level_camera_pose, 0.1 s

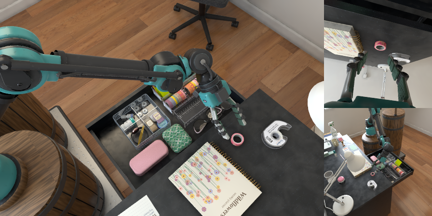R 162 823 371, 44 71 -55, 78 0 63, 63. Camera 1004, -8 87 48, 100 9 0
R540706343544571445578500563063

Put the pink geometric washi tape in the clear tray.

R541707342
